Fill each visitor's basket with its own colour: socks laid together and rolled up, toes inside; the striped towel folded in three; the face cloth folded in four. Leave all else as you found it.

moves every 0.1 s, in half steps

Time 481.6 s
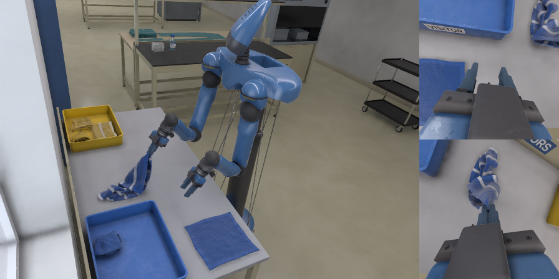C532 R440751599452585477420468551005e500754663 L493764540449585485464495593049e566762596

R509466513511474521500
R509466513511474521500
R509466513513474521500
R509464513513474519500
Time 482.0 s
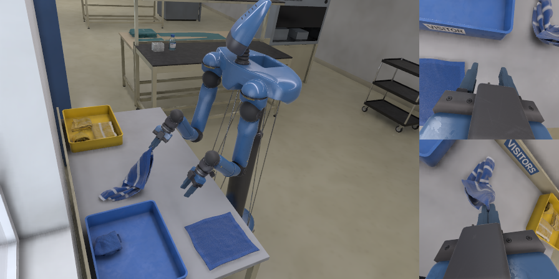C532 R442744602444579474418452531005e502755665 L493764540449585485464495593049e566762596

R509464515513476521500
R509464515513476521500
R509464513515476521500
R509462513517478521500
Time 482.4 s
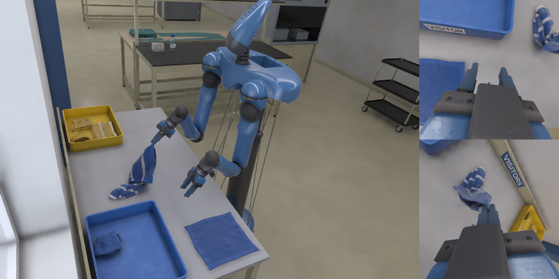C532 R444736605437572471423437511005e504756666 L493764540449585485464495593049e566762596

R509462513517478521500
R509462513515478521500
R509462513514478523500
R507464513515478521500
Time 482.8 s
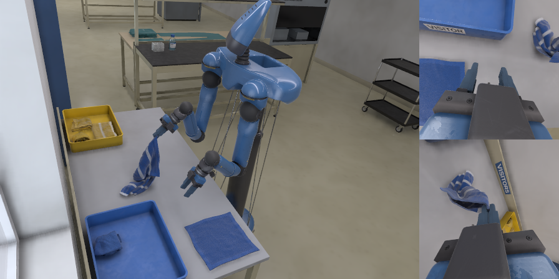C532 R446727608431565468434425491005e506756666 L493764540449585485464495593049e566762596

R505470510513482517500
R506478506509488513500
R504488502506494506500
hold
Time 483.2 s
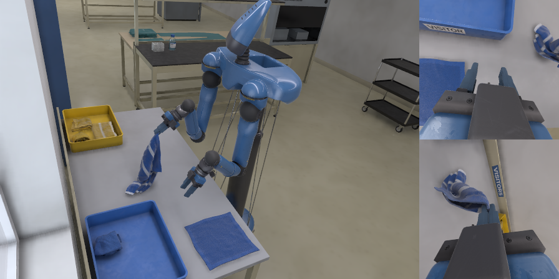C532 R447723609429562466441422481005e506756666 L493764540449585485464495593049e566762596

hold
R500500500500500502500
hold
hold
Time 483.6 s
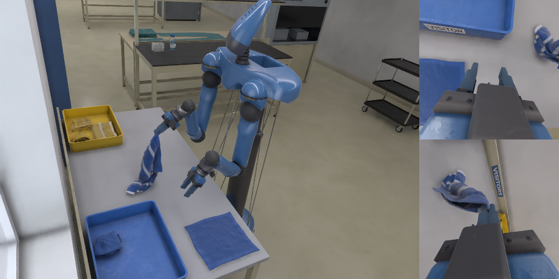C532 R447723609429561466441421481005e506756666 L493764540449585485464495593049e566762596

hold
hold
hold
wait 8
L501502512498504504500
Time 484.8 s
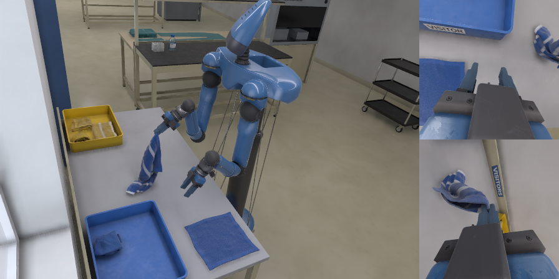C532 R447724609429561466441421481005e506756666 L493764540449585485464495593049e566762596

L502502524495510508500
L501504538491514511500
R500498502 L500506550489518515497
L498506558489520517500
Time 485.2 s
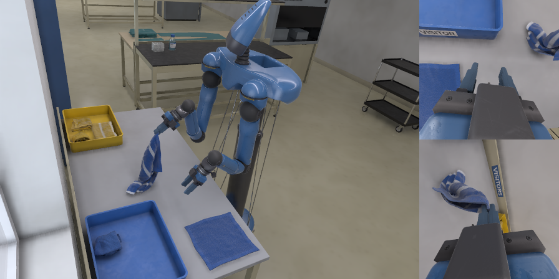C532 R447724609429561466441421481005e506756666 L493765548441579485474498597049e574762605

L494504558489520517500
L490504557489520517500
L488506555489520517500
L482506555489520517500
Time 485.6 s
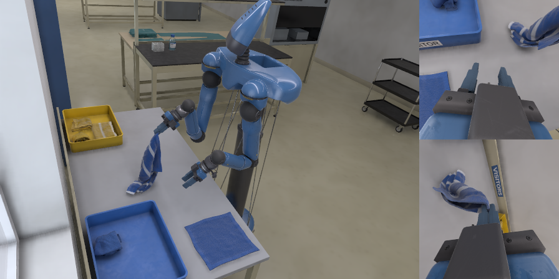C532 R447723609429561466441421481005e506756666 L491766561429570489489505599046e587759615

L478506555489520517500
L474506554491520517500
L470506554491518517497
L466506554491516517500
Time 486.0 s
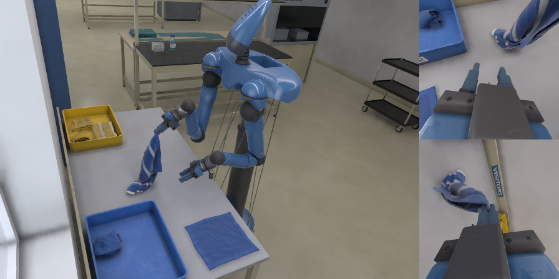C532 R447723609429561466441421481005e506756666 L486767571421561494501512599043e597755617

L464504556493514518500
L462504557495514518500
L460504559495514518497
L457504561495514518500
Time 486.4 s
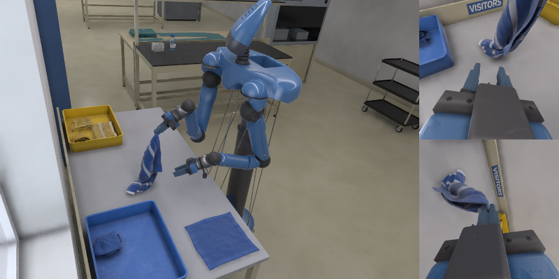C532 R447723609429561466441421481005e506756666 L477768585412548500511519598040e603755611

L457504561495514518500
L464504552497510514500
L475504536497508510500
L487500519
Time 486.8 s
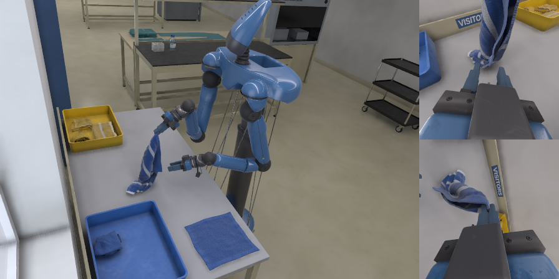C532 R447723609429561466441421481005e506756666 L469769595408539506516523596040e602756603

L496498506500502502500
hold
L502500500
hold
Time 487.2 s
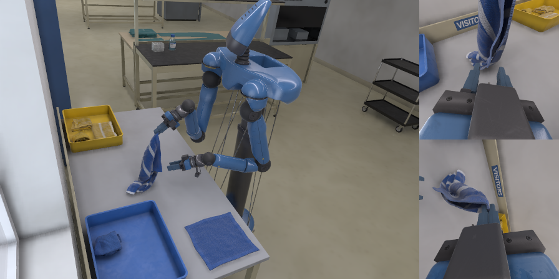C532 R447723609429561466441421481005e506756666 L468769597408538507517524596040e601756603

hold
L492502497
L482506495500500500496
L474512494
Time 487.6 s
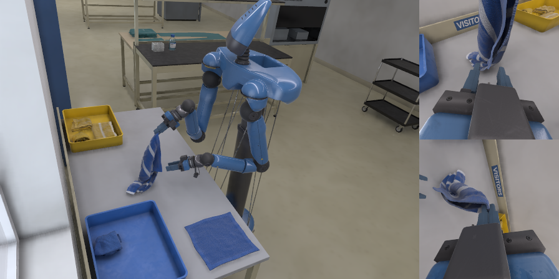C532 R447723609429561466441421481005e506756666 L466770596408538507517524596040e599756603

L469514492500500500494
L470512494
L474510496
L478510500
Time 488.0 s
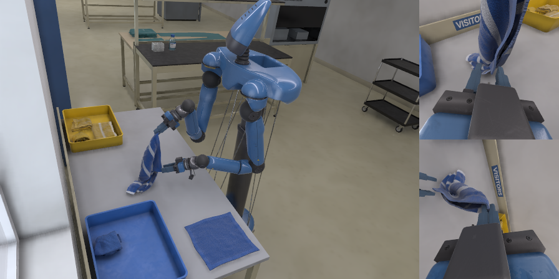C532 R447723609429561466441421481005e506756666 L460773595408538507517524596034e593758602

L480508501
L482506501
L484502497500500500497
L488502493
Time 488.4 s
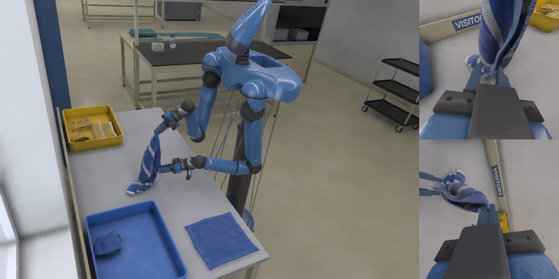C532 R447723609429561466441421481005e506756666 L456775594408538507517523596033e589760602

L491500489
L493498489
L497498492
hold
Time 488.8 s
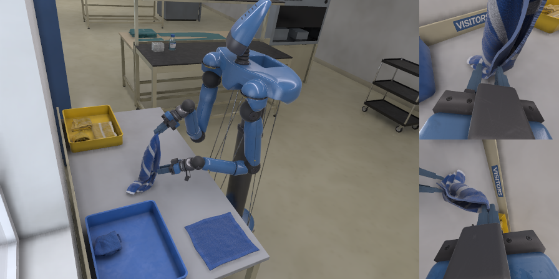C532 R447723609429561466441421481005e506756666 L454774592408538507517523596031e587760602

hold
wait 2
L498502500
L496504502
L494504502
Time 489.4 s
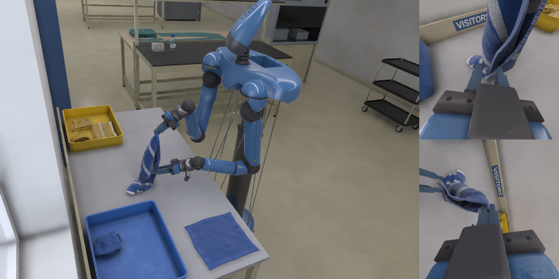C532 R447723609429561466441421481005e506756666 L454775593408538507517523596031e587760602

L492506503
L490506503
L490506503
L492504501
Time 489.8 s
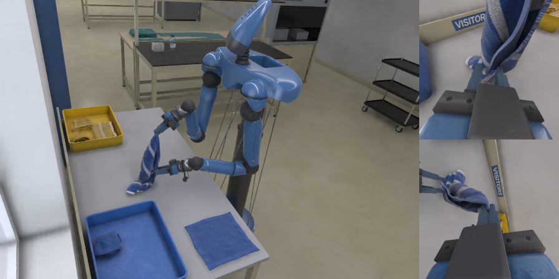C532 R447723609429561466441421481005e506756666 L452777593408538507517523596031e585760601

L496504502
L498502502
hold
hold
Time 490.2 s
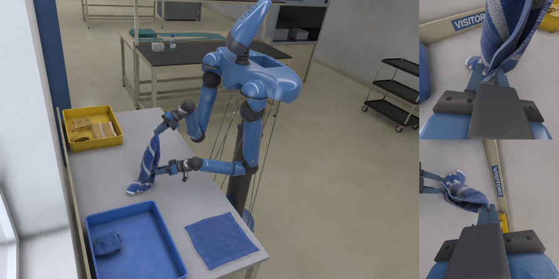C532 R447723609429561466441421481005e506756666 L451777593408538507517523596031e584761601

hold
hold
hold
L518496503
L536490507500500500503
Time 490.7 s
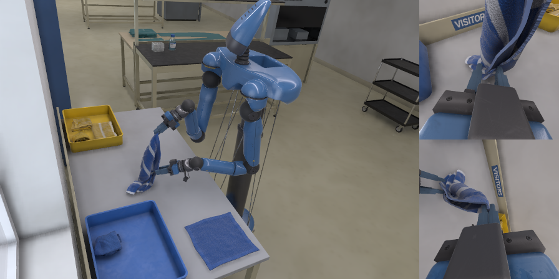C532 R447724609429561466441421481005e506756666 L454776594408538507517523596031e586760601

L549484510
L557480510500500500505
L554476506
L542476501
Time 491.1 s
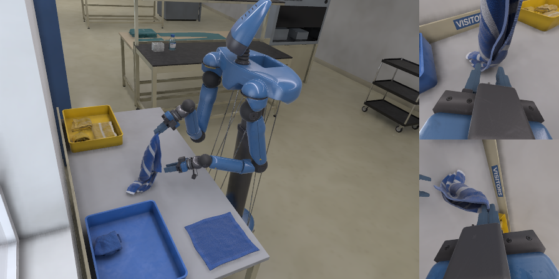C532 R447723609429561466441421481005e506756666 L465772595408538507517523596036e597757603

L526476496
R496498496498500502500 L517476491
R491490489494500506500 L505474486
R483484483491502509500 L497472482
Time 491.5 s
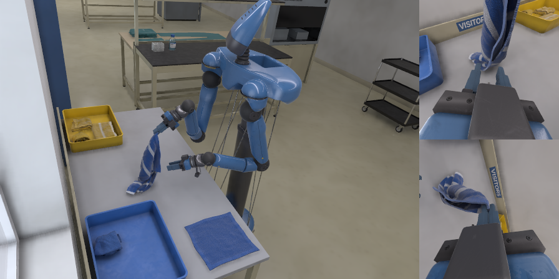C532 R446722607427558464443419484005e506756666 L468766593408538507517523596036e600756605

R476476474489504509500 L488472477
R469468464489504509500 L478470474
R461464457491502509500 L468470468
R457462455491502509500 L460470465
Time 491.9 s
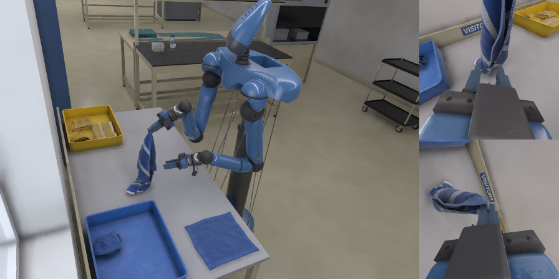C532 R438715599423551463448415491005e503753661 L463760587408538507517523596036e592759606

R465466459491502507500 L462474469
R474474470494502506500 L470480478
R487486487 L485490487
R498494498498500502500 L496496496
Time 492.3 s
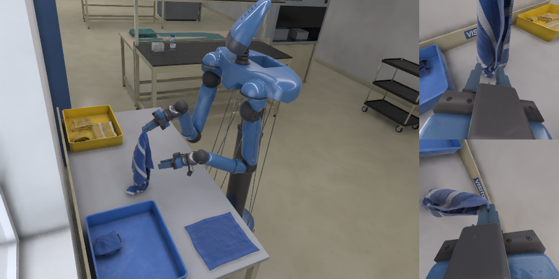C532 R433711594421548462450413495005e500750655 L457757582408538507517523596036e582761604

hold
hold
hold
hold
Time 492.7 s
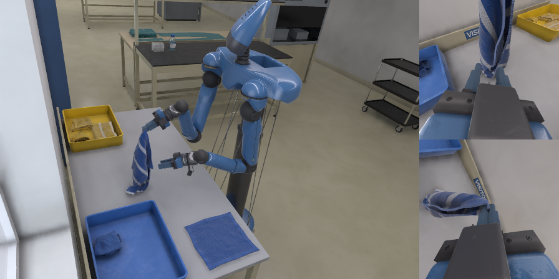C532 R434711594421547462451413495005e500750655 L457756582408538507517523596036e582761604

L500498500
R500490500e502492502 L500490502e502490500
R500476502e502478502 L502476502e502476500
R500462502e500464500 L502462500e500464500
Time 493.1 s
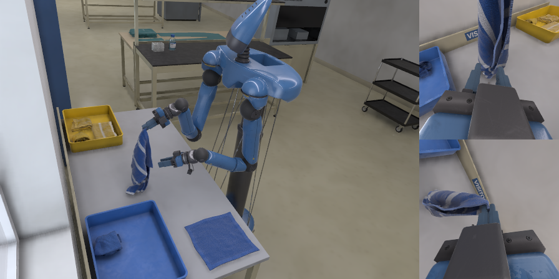C532 R433707594421547462451413495005e500748655 L457753583408538507517523596036e582758604

R502450500e498456496 L500452500e498460500
R502446500e497452492 L500446500e496458498
R500452500e498456496 L500452500e498458500
R500456500e500458500 L500458500e500458500
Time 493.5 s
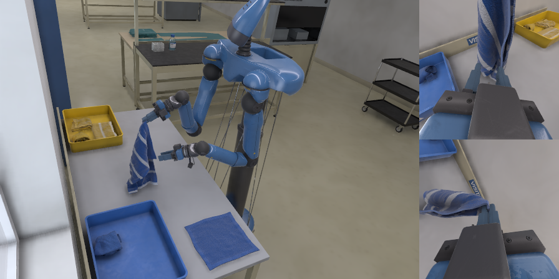C532 R433698594421547462451413495005e499738654 L457743582408538507517523596036e582749604

R500460500e502460502 L500462500e502458500
R500460500e502462502 L500460502e502458500
R500460500e502460502 L502460502e502458500
R500458500e502460502 L502458500e502458500
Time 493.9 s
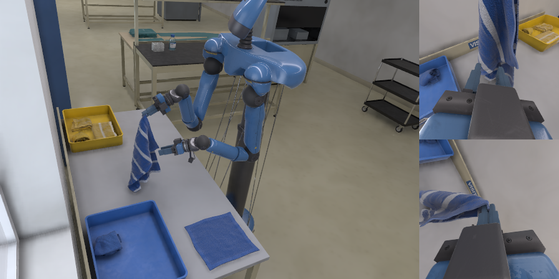C532 R433689594421547462451413495005e499729654 L457734583408538507517523596036e582740604

R500464500e504462506 L500464500e502458500
R500476500e505472510 L500476500e504464500
hold
hold
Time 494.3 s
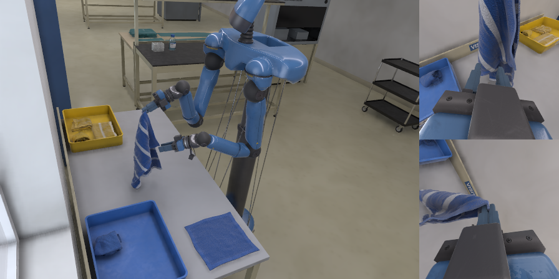C532 R433684594421547462451413495005e500723655 L457729583408538507517523596036e583733604

hold
hold
hold
L500498500
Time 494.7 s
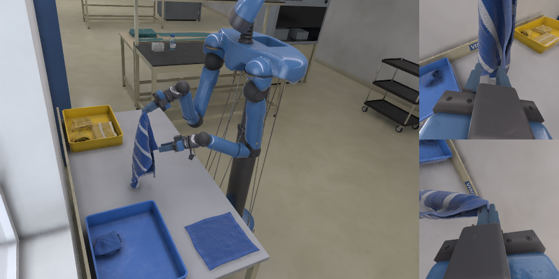C532 R433684594421547462451413495005e500723655 L457729582408538507517523596036e583733604

R502498502
hold
hold
hold
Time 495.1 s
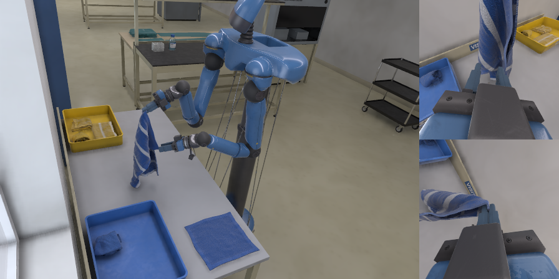C532 R433684594421547462451413495005e500723655 L457729582408538507517523596036e582733604

hold
hold
hold
hold
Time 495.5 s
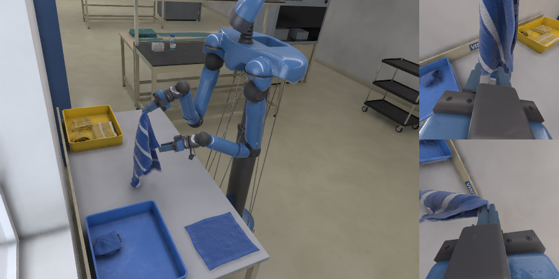C532 R433684594421547462451413495005e500723655 L457729582408538507517523596036e582733604

hold
R500498500
hold
hold
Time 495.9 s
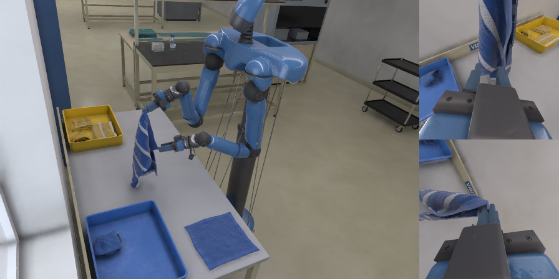C532 R433684594421547462451413495005e500723655 L457729582408538507517523596036e582733604

hold
hold
hold
hold
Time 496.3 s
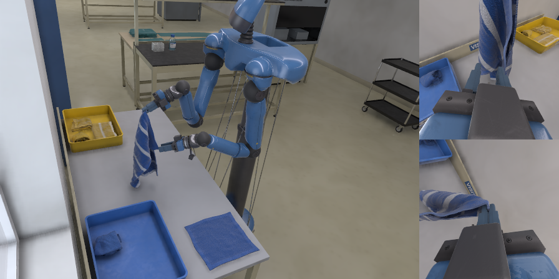C532 R433684594421547462451413495005e500723655 L457729582408538507517523596036e582733604

hold
hold
hold
hold
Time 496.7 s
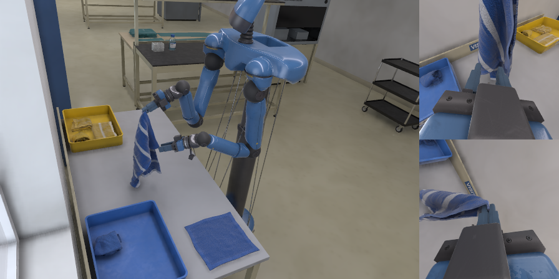C532 R433684594421547462451413495005e500723655 L457729582408538507517523596036e582733604

hold
hold
hold
hold
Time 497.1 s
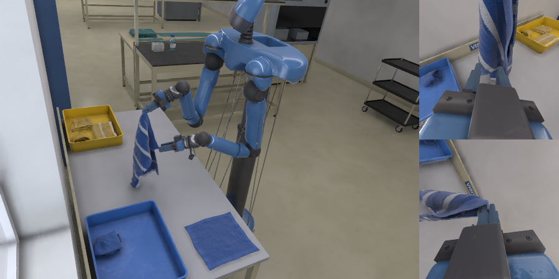C532 R433683594421547462451413495005e500723655 L457729582408538507517523596036e582733604

hold
hold
hold
hold
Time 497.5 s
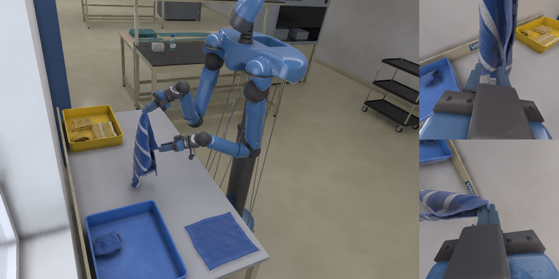C532 R433683594421547462451413495005e500723655 L457729582408538507517523596036e582733604

hold
hold
hold
hold
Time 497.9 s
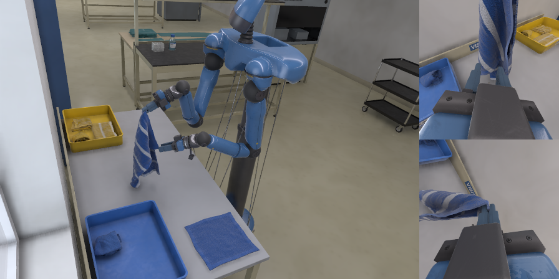C532 R433683594421547462451413495005e500723655 L457729582408538507517523596036e582733604

hold
hold
hold
L506500504504496502500
L513500509510492503497
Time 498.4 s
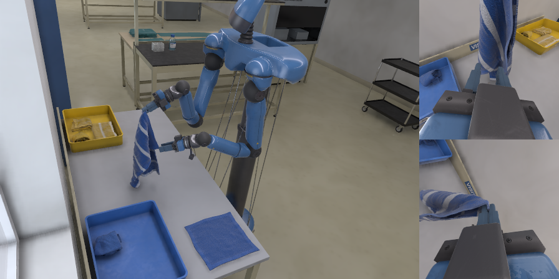C532 R433684594421547462451413495005e500723655 L458729583407537506516522596036e583733604

L521500516514490503500
L523500520518486505500
L518502521520486505500
L515502521520486505495
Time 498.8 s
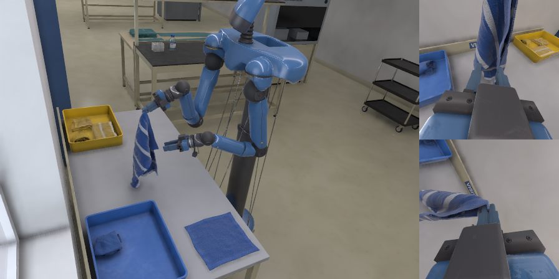C532 R433683594421547462451413495005e500723655 L462729587406534502506510599033e592731605

L509504519520484505500
L501506516518486505497
L495508516510488503500
L491508515504490500500
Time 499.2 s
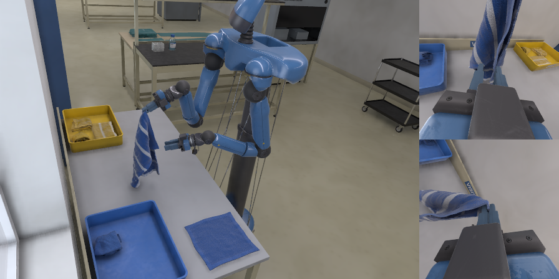C532 R433683594421547462451413495005e500723655 L462731591405531495494498600025e596730602

L487510519500492498500
L484512523498494498496
L484508521498494500500
L489506515
